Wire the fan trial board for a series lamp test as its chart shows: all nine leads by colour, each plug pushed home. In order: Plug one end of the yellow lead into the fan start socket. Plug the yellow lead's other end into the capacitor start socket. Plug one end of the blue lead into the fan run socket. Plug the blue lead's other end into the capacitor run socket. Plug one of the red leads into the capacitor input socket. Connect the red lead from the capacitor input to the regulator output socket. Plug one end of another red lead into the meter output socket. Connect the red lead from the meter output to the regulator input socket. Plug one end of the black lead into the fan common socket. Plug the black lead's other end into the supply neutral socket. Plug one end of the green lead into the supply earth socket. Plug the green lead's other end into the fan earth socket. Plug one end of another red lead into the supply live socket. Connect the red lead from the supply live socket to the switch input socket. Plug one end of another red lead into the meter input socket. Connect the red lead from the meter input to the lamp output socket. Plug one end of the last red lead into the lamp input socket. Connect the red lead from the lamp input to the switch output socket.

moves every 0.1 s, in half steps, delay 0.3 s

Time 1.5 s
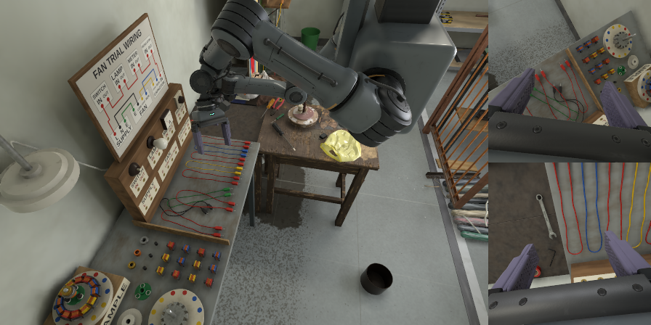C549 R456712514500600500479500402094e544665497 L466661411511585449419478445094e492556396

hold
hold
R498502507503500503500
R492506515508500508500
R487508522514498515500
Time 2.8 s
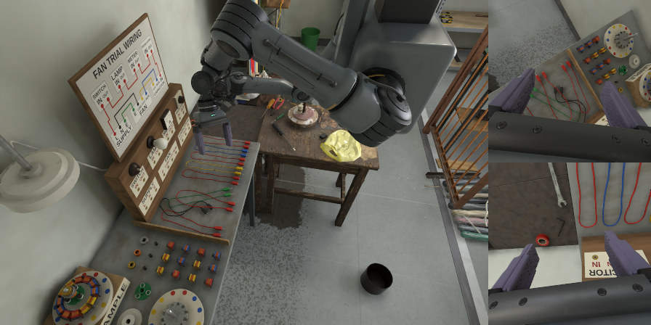C549 R448714524471594519478513403094e554668506 L466661411511585449419478445094e491556396

R513492465470486533500e558488567
R537498444459482524500e558482569
R564506429451478511500e560476569
R592512417446476498500e558470567
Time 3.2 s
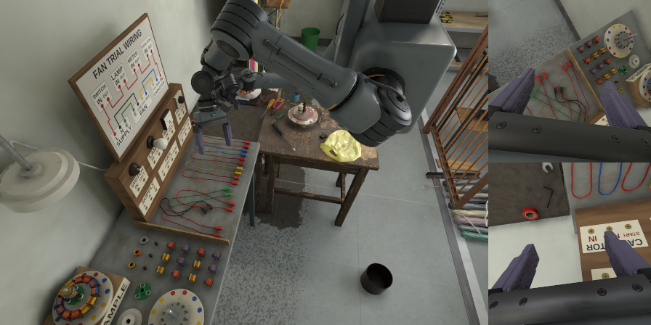C549 R444712525442580513479501402094e566668520 L466661411511585449419478445094e491556396

R616516417444478484500e555464564
R638516421442480470500e549462559
R652512428445482459500e544460554
R658506441450484451500e536458548
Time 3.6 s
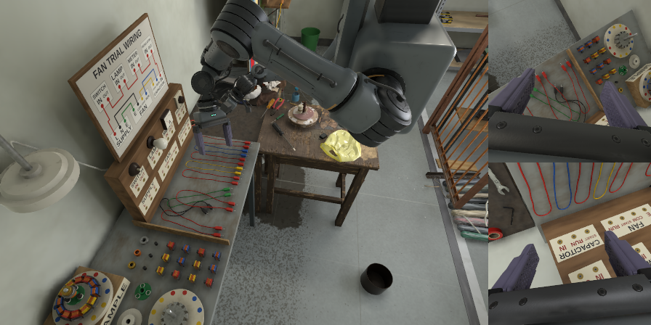C549 R457713510435572478494467406094e578663534 L466661411511585449419478445094e491556396

R657498453454486446500e530458544 L500498500
R650490464462490444500e524462537
R634486476471492446500e521466532
R614484484477494452500e515470525 L500500500
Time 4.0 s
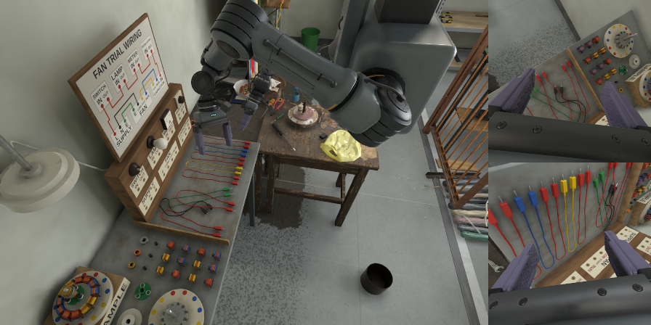C549 R489715495460571442490434425094e589655546 L466661411511585449419478445094e491556396

R591482490483496461500e512476520
R565484495488496470500e506482513
R539490498493498481500
R516496498
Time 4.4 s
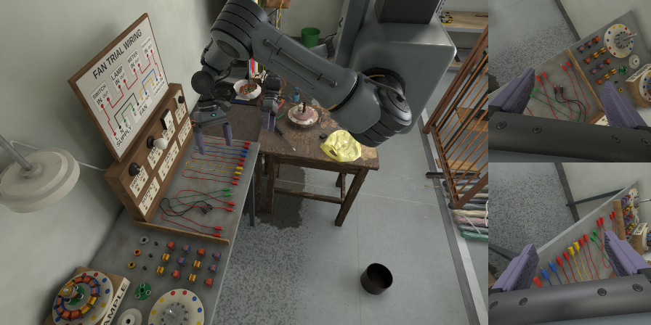C549 R518713489490565425466427441094e595647553 L466661411511585449419478445094e491556396

R504500499
hold
hold
hold
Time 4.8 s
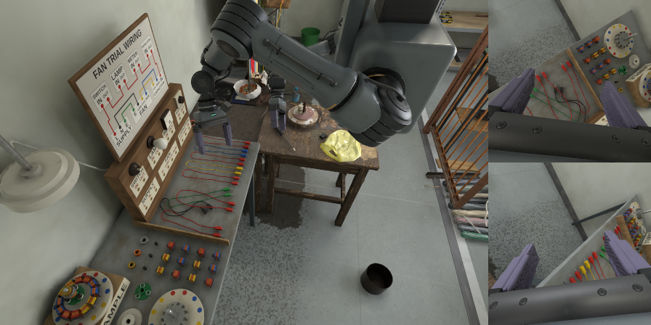C549 R528710488500561421456429445094e596644555 L466661411511585449419478445094e491556396

B500500503
B500500509
B500500517
B500500524
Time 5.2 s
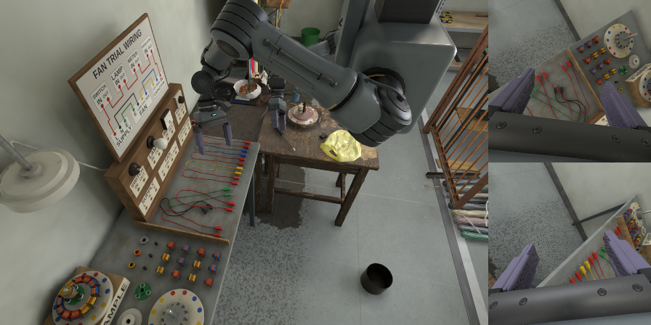C549 R528710488501561421456429445094e596645555 L466661411511585449419478445094e491556396

B500500531
B500500538
B500500545
B500500551
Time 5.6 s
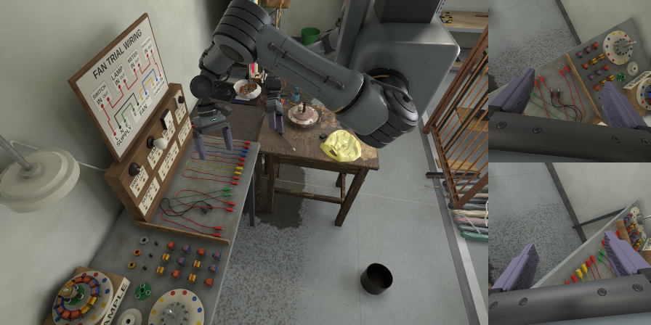C549 R524710484505561421460429442094e590645555 L467661404514585450423478440094e493556392

B500500557
B500500563
B500500567
B500500571
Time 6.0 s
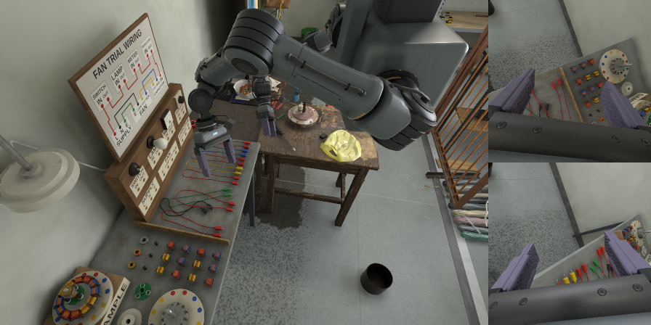C549 R516710475516561423468429437094e572645555 L472661387521585452432478430094e498556379

B500500575
B500500578
B500500579
B500500581
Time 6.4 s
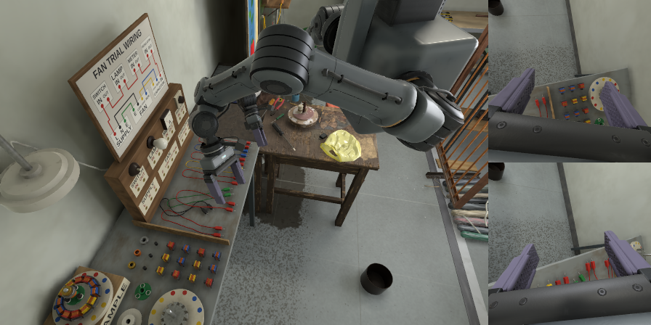C549 R508710459532561428482429432094e546645549 L482661364531585458448478417094e509556363

B500500583
B500500583
B500500582
B500500580
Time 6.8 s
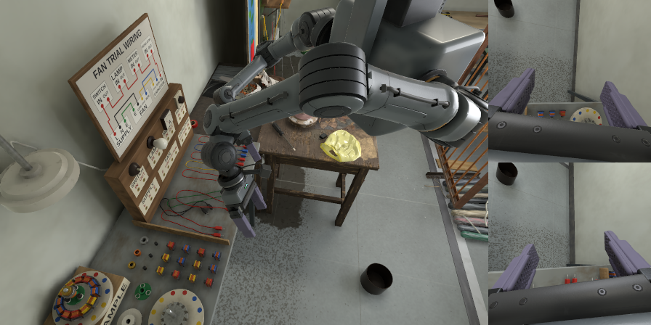C549 R502710439549561438500429429094e518645536 L500661341540585467470478407094e527556346

B500500579
B500500577
B500500573
B500500569
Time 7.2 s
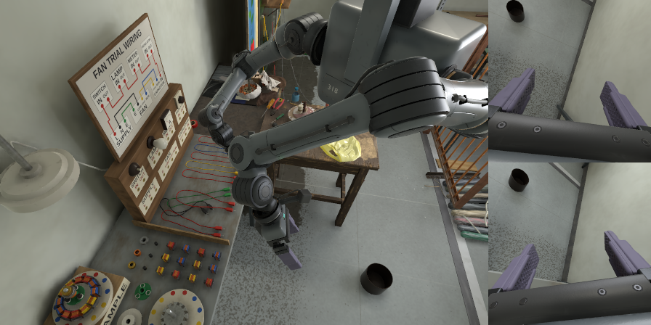C549 R501710418563561452517429432094e492645516 L524661322547585478494478403094e549556334

B500500565
B500500560
B500500555
B500500549
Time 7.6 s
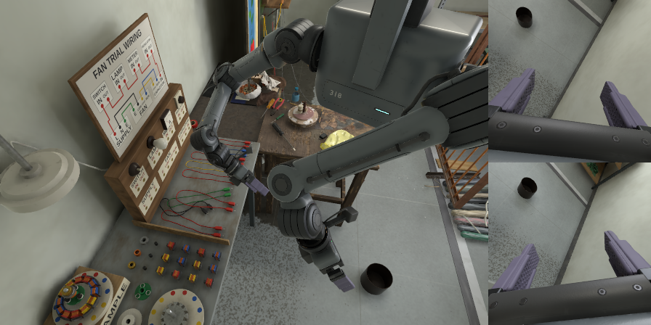C549 R505710399572561467532429437094e474645492 L549661311551585489516478404094e570556328

B500500542
B500500535
B500500528
B500500521
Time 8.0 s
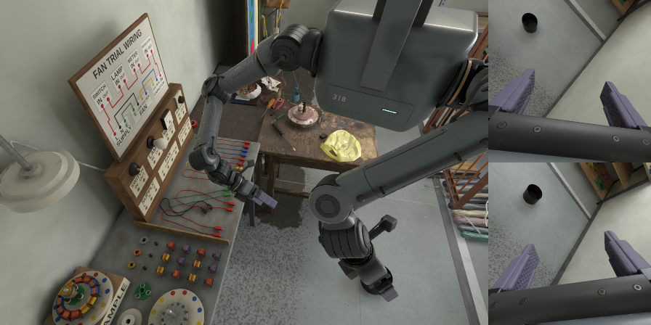C549 R510710387576561479542429443094e465645472 L568661307552585497531478408094e587556327

B500500514
hold
hold
hold
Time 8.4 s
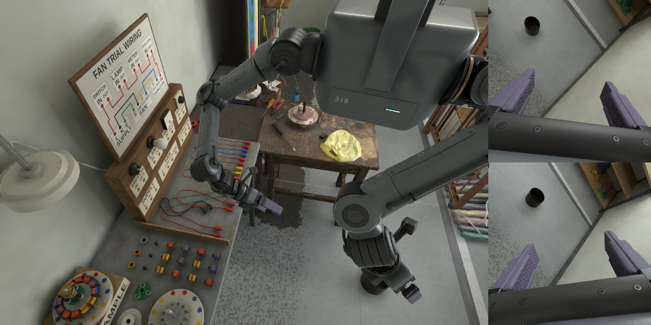C549 R514710381578561485546429447094e461645461 L577661306552585501539478410094e596556327

hold
hold
E496500
E479498
E452494
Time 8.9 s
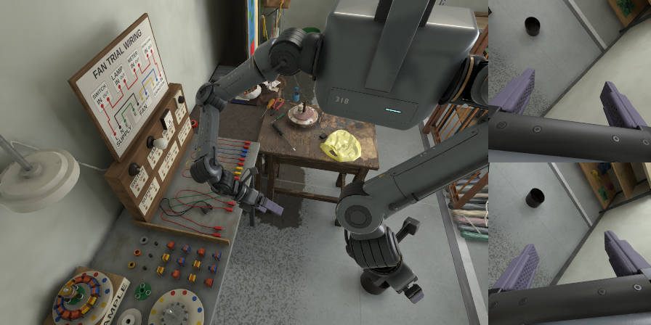C549 R514710380578561486546429447094e461645460 L578661306552585502539478411094e597556328

E420490
E391487
E367485
E351483
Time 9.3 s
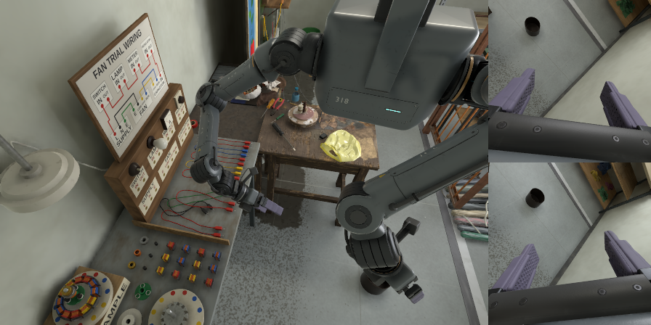C549 R514710380578561486546429447094e461645460 L578661306552585502539478411094e597556328

E344482
E347482
E360484
E382486
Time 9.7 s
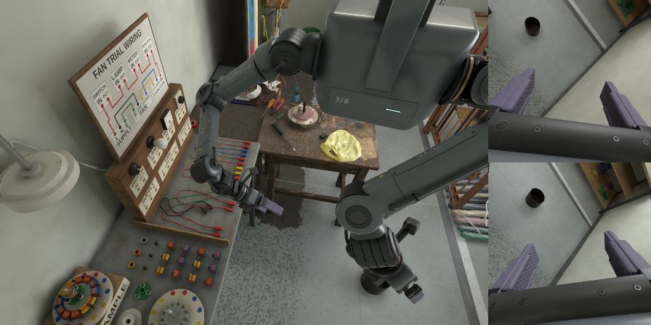C549 R514710380578561486546429447094e460645460 L578661306552585502539478411094e597556328

E411490
E445493
hold
hold
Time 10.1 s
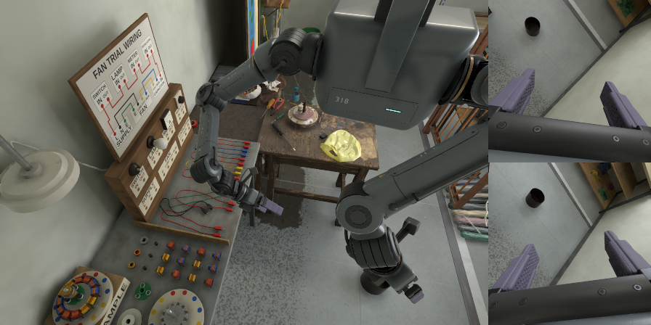C549 R514710380578561486546429447094e460645460 L578661306552585502539478411094e597556328

hold
hold
hold
hold
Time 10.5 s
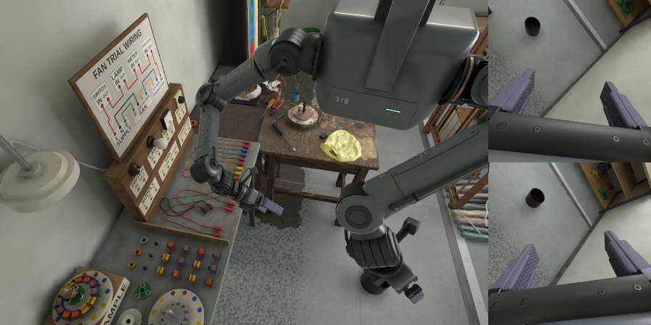C549 R514710380578561486546429447094e460645460 L578661306552585502539478411094e597556328

R491508518506502500460e489484506
R483516539513504500460e481470512
R482518554530508501460e477464507
R487522563547514504500e479470500
R491526575554518505500e488478508
R493530588555522507460e494482521
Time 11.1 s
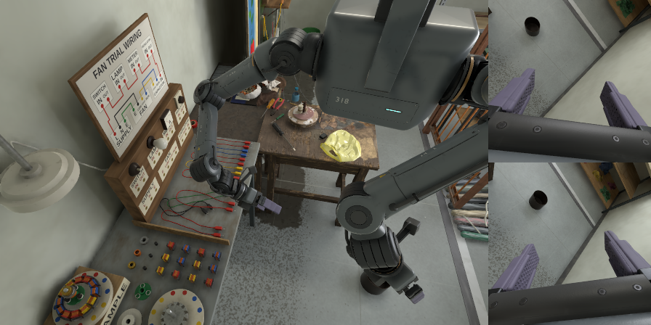C549 R512712384577562488546432443094e458641461 L578661306552585502539478411094e597556328

R490534598551524507460
R485536602542526507464
R476536600532526507500
R467534599525526507500e496452547
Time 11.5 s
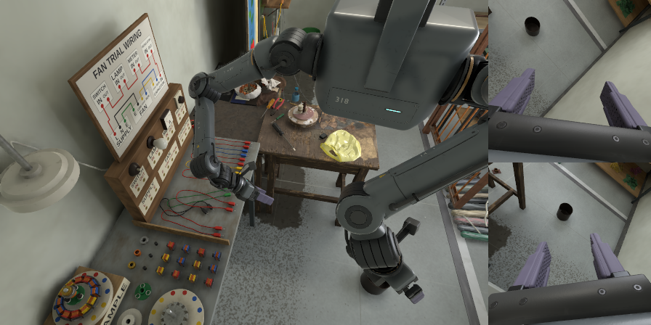C549 R510718401574567502538461416054e455636464 L578661306552585502539478411094e597556328

R457534594521526506500
R449534590514526504500
R441534584511528503500
R434532580509528503500
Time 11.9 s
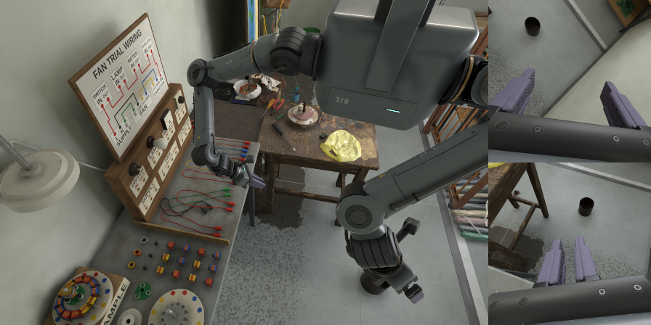C549 R504726423572569506520487403018e454627473 L578661306552585502539478411094e597556328

R429532573507528502500
R426532570506526500500
R427532561504520501500
R434532551502514499500
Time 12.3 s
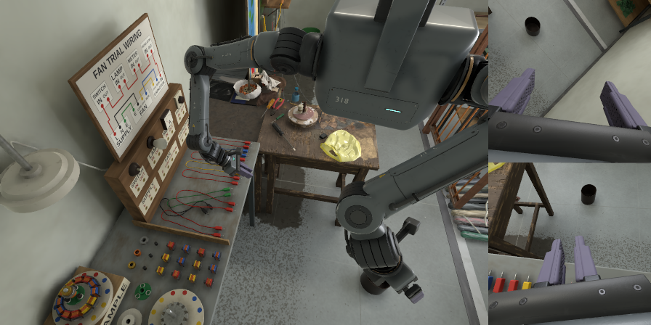C549 R492733442571571498500497400018e453617479 L578661306552585502539478411094e597556328

R448532536500508500500
R465530522
R482520510
hold
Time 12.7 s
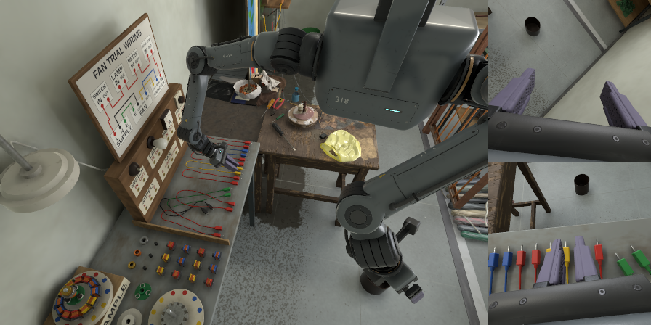C549 R476740456570570488484500401018e455620480 L578661306552585502539478411094e597556328

hold
hold
R509504501500504500503
R520506502502510499500
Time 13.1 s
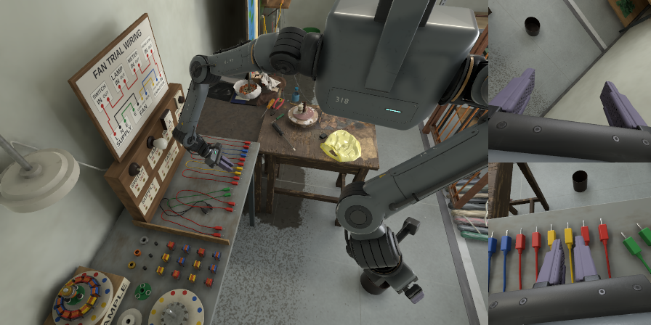C549 R471744459570571488483500401018e456626478 L578661306552585502539478411094e597556328

R525510500
R522514495
R521522493
R522528495
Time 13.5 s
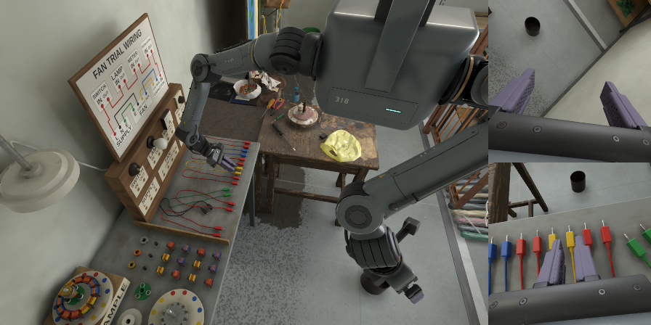C549 R474745459569570485479501402018e457626479 L578661306552585502539478411094e597556328

R514524498
R506518498501500502479
R500510500
hold
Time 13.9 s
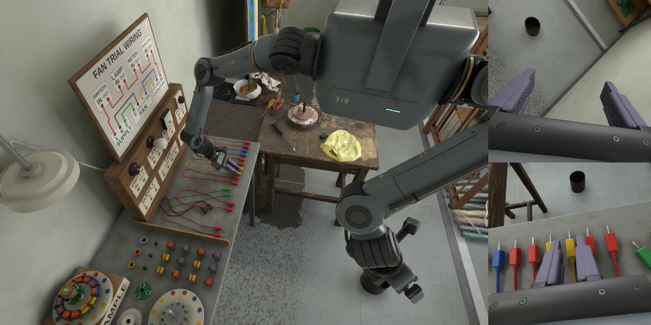C549 R479750458569570485479500402021e460630480 L578661306552585502539478411094e597556328

hold
hold
hold
R500496500
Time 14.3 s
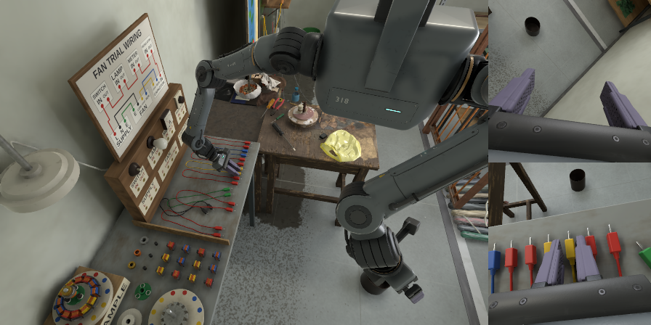C549 R479752458569571485479501402016e460632479 L578661306552585502539478411094e597556328

R498478501498500501500
R492460501496496501500
R485450501492476507500
R483450499485456513500
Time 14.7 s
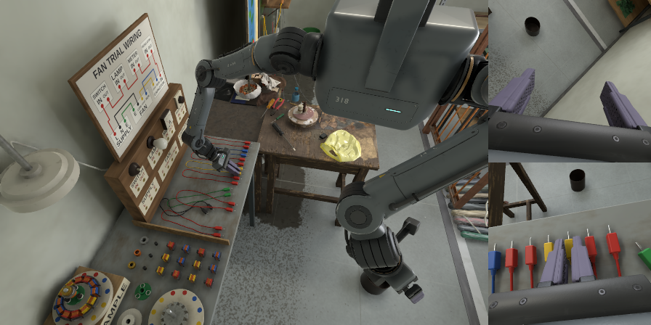C549 R479751458569571485479500402012e460632480 L578661306552585502539478411094e597556328

R479456499478442518500
R477464501476434518500
R475468502475432519500
R471470501474432517500
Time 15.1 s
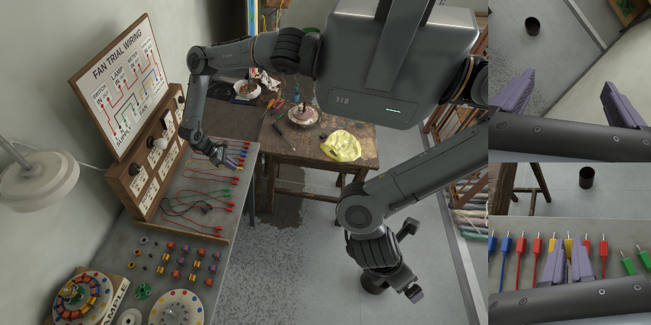C549 R476740458566575495502491400012e455619481 L578661306552585502539478411094e597556328

R467470502476430516500
R463472502476430516500
R459474503476430516500
R456474502476430516500
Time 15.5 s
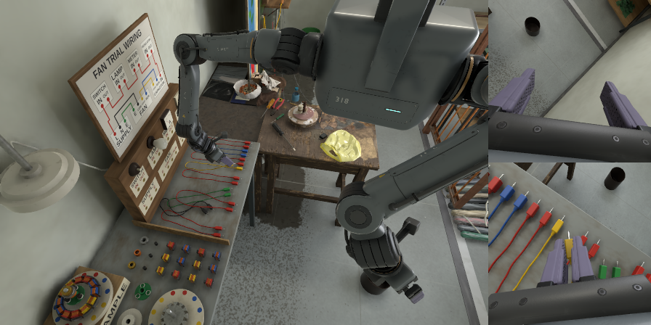C549 R470733458553584510553477418012e448605474 L578661306552585502539478411094e597556328

R453476503476432516500
R449480504478432518500
R447484505480430521500
R444486503481430525500
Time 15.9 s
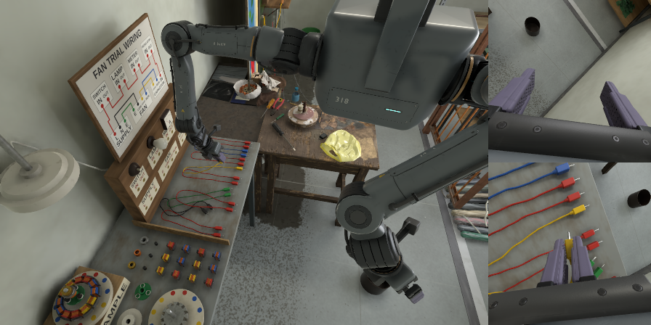C549 R461728458534592518589475463012e443591464 L578661306552585502539478411094e597556328

R441488505484432528500
R439490505485434532500
R439496505488434535500e499496484
R439500505491436539500
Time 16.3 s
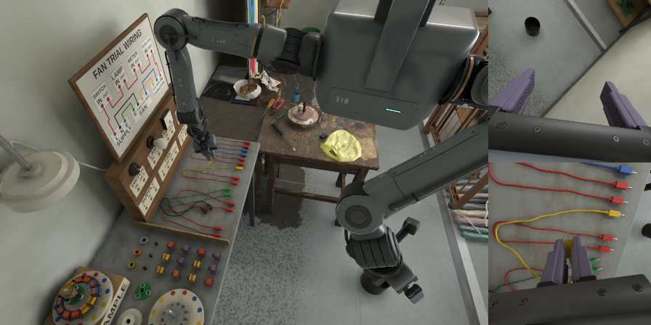C549 R448724459508599515598489517012e442581456 L578661306552585502539478411094e597556328

R437504508497438543500
R437508508501442550500
R440514509505448555500e506566565
R442518508510454558500
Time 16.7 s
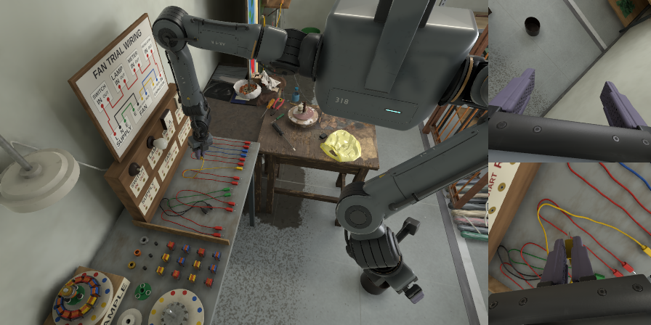C549 R435723460476597504577516561012e442579453 L578661306552585502539478411094e597556328

R442522510514462556500
R447526511516474549500e543600595
R454528513512486532500e537580562
R461528509506494517500
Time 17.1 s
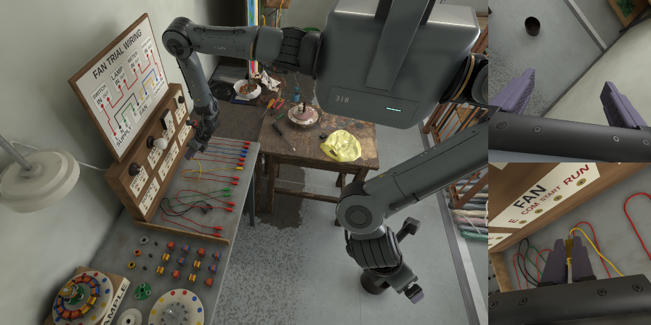C549 R421726462440580494538535586012e444591465 L578661306552585502539478411094e597556327

R475518502
hold
hold
hold
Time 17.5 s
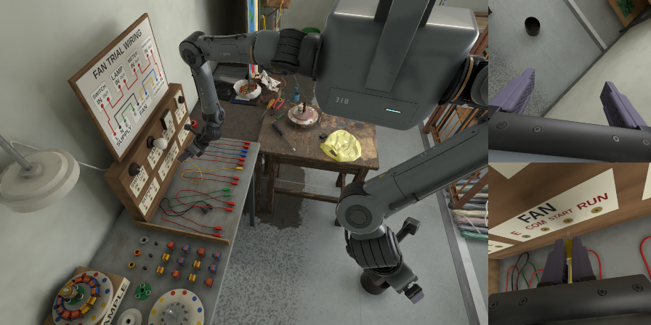C549 R412732464426566493522534591012e451608480 L578661306552585502539478411094e597556328

R490500503
R481500506
R478498505
R480498504
R480500504
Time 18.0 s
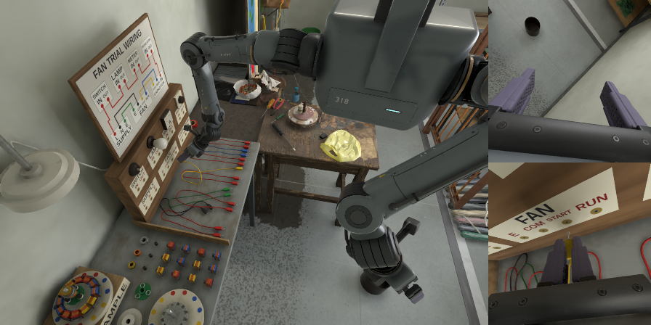C549 R411732464426567493522534591012e452609480 L578661306552585502539478411094e597556328

R478500505
R475498506
R473496507
R475496506
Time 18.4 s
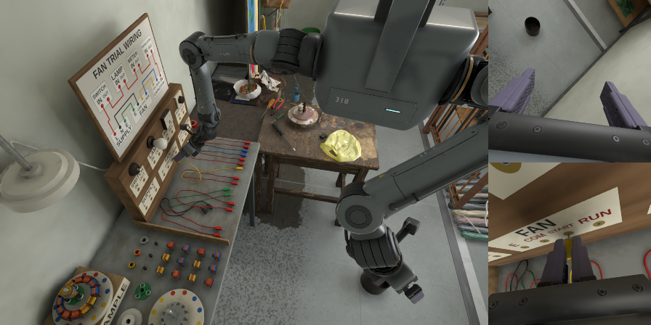C549 R407732465426567492522535591012e451608480 L578661306552585502539478411094e597556328

hold
hold
R490498503
R498498501501500504514
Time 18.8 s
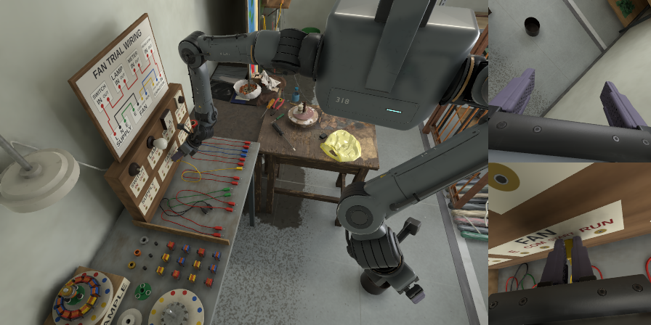C549 R404732466427568492522535591012e450607479 L578661305552585502539478411094e597556328

R500498500501500504509
hold
hold
hold
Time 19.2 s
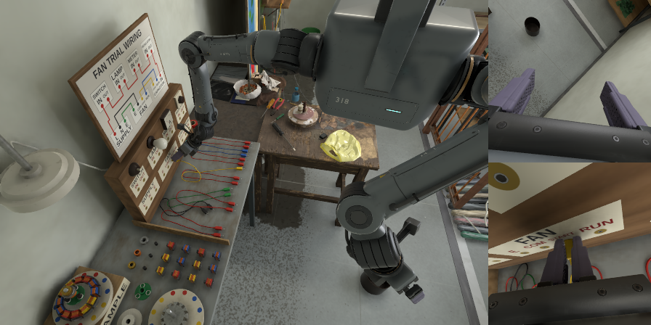C549 R404732466426567492521535591012e451608479 L578661306552585502539478411094e597556328

hold
R504500501
R517490501
R536478501499502498500
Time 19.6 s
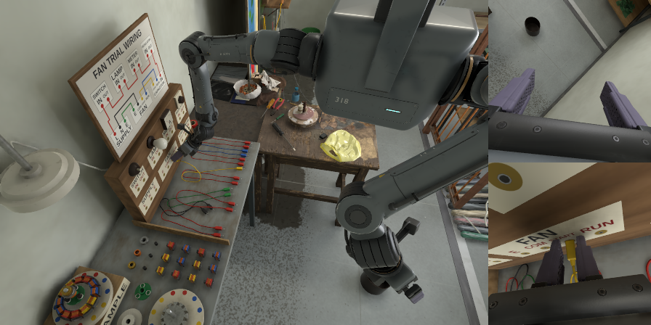C549 R404732466426566492521535591021e451608479 L578661306552585502539478411094e597556328

R553468502493508492500
R564466504487516485500
R564474502479530473500
R561484501471542463500
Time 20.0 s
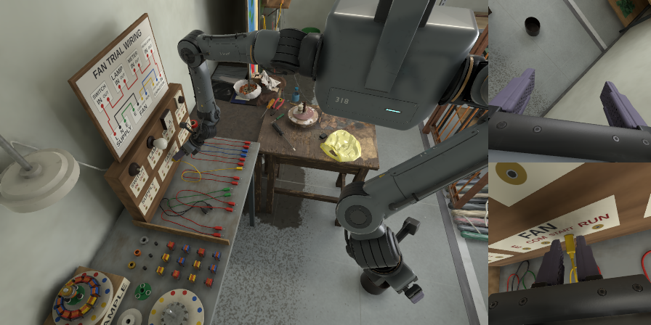C549 R408729466426567492522535591021e450606478 L578661306552585502539478411094e597556328

R558490502472552459500
R558496504476558457500
R558502502481562460500
R558506502483564461500
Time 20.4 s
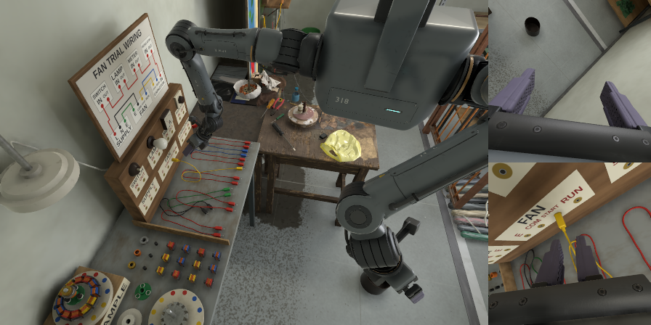C549 R422723466438579495547542578021e444593467 L578661306552585502539478411094e597556328

R559508502486566463500
R559510500491566465500
R556514499495566466500
R554516499498568467500
